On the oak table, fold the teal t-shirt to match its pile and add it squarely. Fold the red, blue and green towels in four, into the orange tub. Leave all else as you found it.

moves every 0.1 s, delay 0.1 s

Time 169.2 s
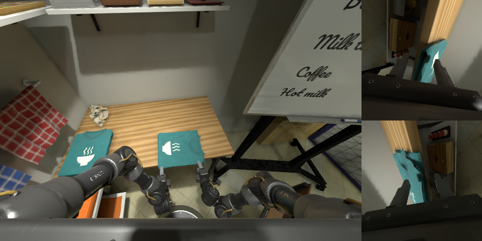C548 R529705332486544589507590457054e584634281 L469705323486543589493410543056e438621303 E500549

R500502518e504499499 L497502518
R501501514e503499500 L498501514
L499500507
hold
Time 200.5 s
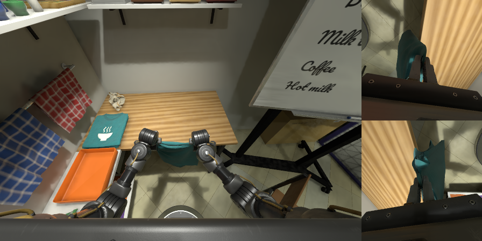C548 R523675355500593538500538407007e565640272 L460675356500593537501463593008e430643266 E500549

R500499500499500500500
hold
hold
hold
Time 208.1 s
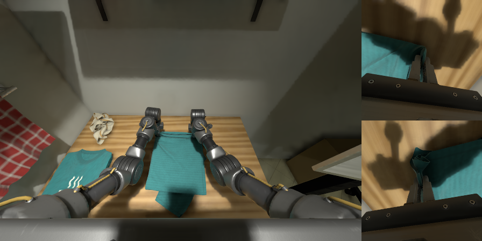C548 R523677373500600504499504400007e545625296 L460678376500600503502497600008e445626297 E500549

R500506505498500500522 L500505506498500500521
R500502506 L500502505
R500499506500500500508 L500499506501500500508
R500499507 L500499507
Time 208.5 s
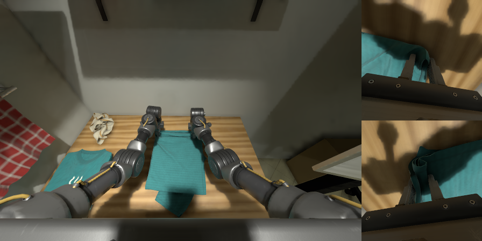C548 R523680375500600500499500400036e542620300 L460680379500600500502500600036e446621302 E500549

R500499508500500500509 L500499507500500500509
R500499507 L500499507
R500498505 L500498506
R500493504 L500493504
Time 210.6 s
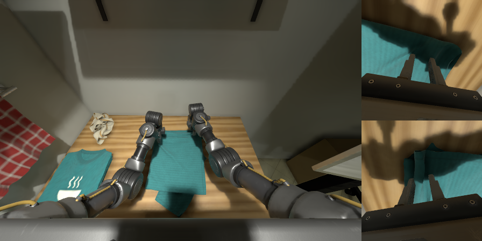C548 R520672375500600500534500406031e543620301 L465672359500600503499497600031e445634284 E500549

R497501494500482500496 L506501467501499500496e492513473
R497501494500482500500 L506501470501499499500e491512475
R497500495500481501495 L505501471501499499496e492510477
R498500495500482501500 L505501474501499500500e494508479
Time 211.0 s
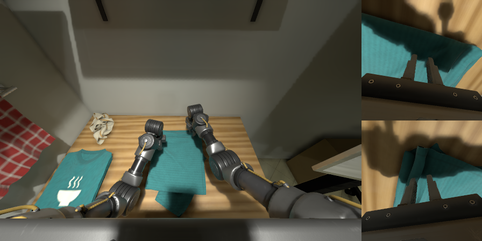C548 R519672373500600500557500418023e543621299 L467672346500600505498495600023e442640273 E500549

R498501496500482500496 L504501476501499500496
R498501496500482500500 L504501479501499500500
R498501497500481500496 L504501481501498500496
R498501497500482500500 L503501484
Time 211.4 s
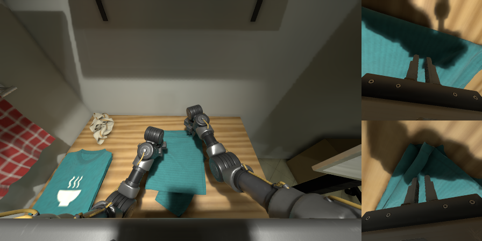C548 R518673371500600500576500435014e544623298 L469673336500600507496493600015e439643265 E500549

R498501498500482500500 L502502485501499500497
R499501498500482500500 L502502488501499500500
R499501498500481500496 L502502489501499500500
R499501498500482500500 L502502492501499500500
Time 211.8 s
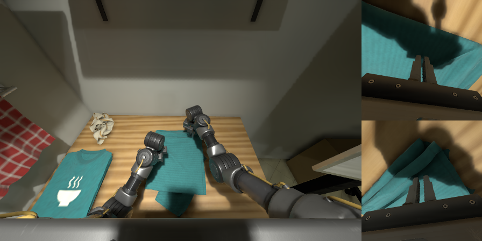C548 R518673370500600500590500456010e544623297 L470673330500600509494491599006e436644260 E500549

R499502499500482500495 L501503495501499500494
R500505499500485500500 L501506497
R500509500500489500500 L500510499501499500500
R501514500 L500515500
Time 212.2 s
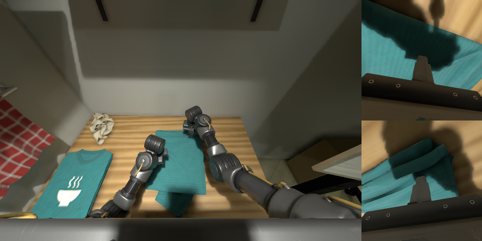C548 R517674370500600500598500480000e544623297 L470675328500600510493490599000e435645258 E500549

R500517500500498500500 L500517500
R500515500 L500516499
R500511500 L500511500
L500506500500501500500
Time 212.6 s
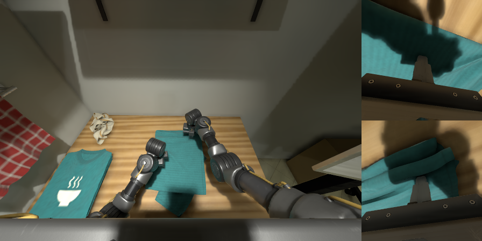C548 R517680370500600500599500485000e545623298 L470681328500599510492490599000e434645256 E500549

R501503499500502500500 L499502501500502500500
R503502497500503500500 L498502503500503500500
R504502496500505500500 L497502504499504500500
R505502494500506500500 L495502506499506501500
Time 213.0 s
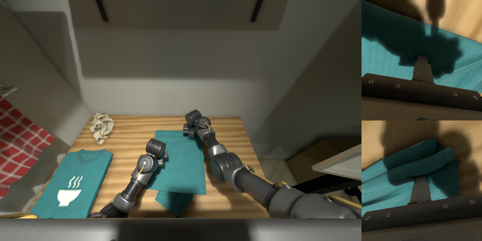C548 R518681370500600501599500483000e545623298 L470682329500599511495489599000e435645256 E500549

R506502493500508500500 L494502507499508501500
R507502491500510500500 L493502509500509501500
R507502489500511500500 L492502510500510501500
R508502487500512500500 L492501512499512501500
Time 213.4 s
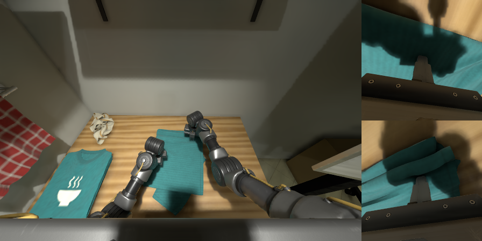C548 R520681367500600501596501473000e546626294 L468682331500600509505491599000e437645257 E500549

R508502487500514500500 L492502513499514502500
R508502485501515500500 L492502515499515502500
R507502483501516500500 L492502517499516502500
R507502482500517500500 L493501518499517501500
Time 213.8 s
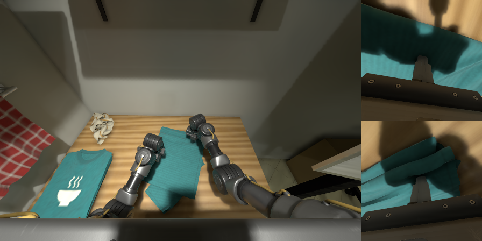C548 R523681362500600503590502456000e547631288 L465682336500600508523492597000e439644260 E500549

R506502481500518500500 L494502519499517501500
R505502480501518500500 L495502520499518502500
R504502478501519500500 L496501521499519502500
R503502478500519501500e510511480 L497501522499520501500
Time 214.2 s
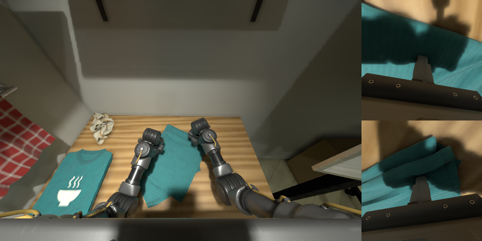C548 R525681355500600504577503436000e550636280 L463682343500600506545494589000e442642267 E500549

R501502478500520501500 L498502522499520501500
R500502478500520501500 L500502523500520501500
R498502477501520501500 L502501523500519501500
R496502478501520501500 L503501522499519501500
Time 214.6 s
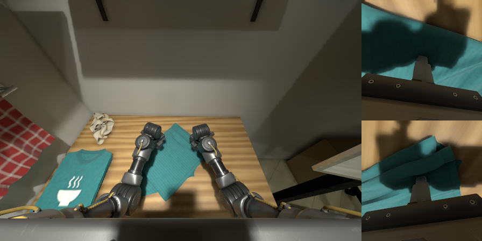C548 R525681347500600506557505418000e553640272 L463682352500600505568496574000e444639275 E500549

R495502478501519501500 L504502521499519501500
R494502479500519501500 L506502520499519501500
R494502481500518501500 L507502519499518500500
R492502482500517502500 L507502518499518500500
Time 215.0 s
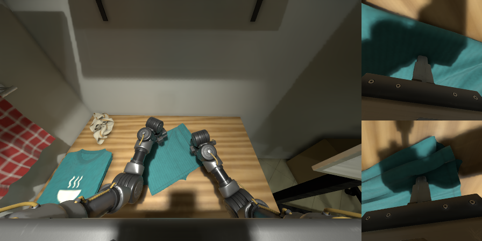C548 R523681338500600508533508406000e557642266 L464682360500600503584499554000e445635284 E500549

R492502483500517502500 L508501517499517500500
R492502484500516501500 L509502516500515500500
R491502486500514501500 L509502514500514500500
R491502487500513501500 L508502512499513500500
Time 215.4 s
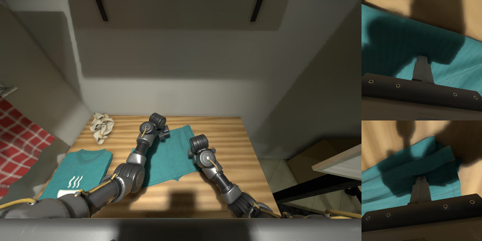C548 R520681332500600509511509401000e560643263 L468682366500600501594500533000e447630292 E500549

R492502489500512501500 L508502511499512500500
R493502491500510501500 L508502510500511500500
R493501492500509501500 L507502508500509500500
R494501493500508501500 L506502506500507500500
